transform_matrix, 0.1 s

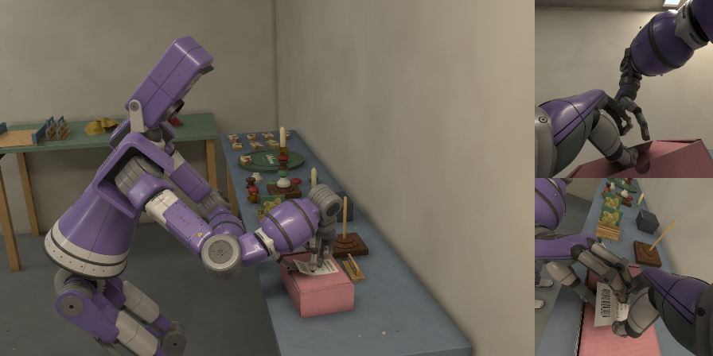R 521 -268 901, -20 -17 -96, 42 87 -25, 40, tips 15 19 124, 24 74 125, 7 73 125, -10 41 66. L 487 -250 922, 75 -52 -40, -47 -1 -88, 53, tips 15 -10 123, 24 -78 126, 7 -78 126, -10 -40 66. Base. Camera 205 -1533 1624, 14 93 -34, 99 -16 -3
right matrix: -0.883 0.424 -0.200 0.521 0.458 0.871 -0.175 -0.268 0.100 -0.246 -0.964 0.901; gripper: 0.040; thumb: 0.015 0.019 0.124; index: 0.024 0.074 0.125; middle: 0.007 0.073 0.125; ring: -0.010 0.041 0.066
left matrix: -0.456 -0.473 0.754 0.487 -0.852 -0.011 -0.523 -0.250 0.256 -0.881 -0.398 0.922; gripper: 0.053; thumb: 0.015 -0.010 0.123; index: 0.024 -0.078 0.126; middle: 0.007 -0.078 0.126; ring: -0.010 -0.040 0.066
base: 0.000 0.000 0.000

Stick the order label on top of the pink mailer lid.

right matrix: -0.882 0.424 -0.208 0.521 0.461 0.869 -0.182 -0.269 0.104 -0.257 -0.961 0.896; gripper: 0.044; index: 0.025 0.077 0.126; middle: 0.006 0.078 0.127
left matrix: -0.460 -0.475 0.750 0.481 -0.851 -0.006 -0.526 -0.251 0.254 -0.880 -0.401 0.922; gripper: 0.060; thumb: 0.015 -0.003 0.123; middle: 0.007 -0.078 0.125; ring: -0.010 -0.040 0.065
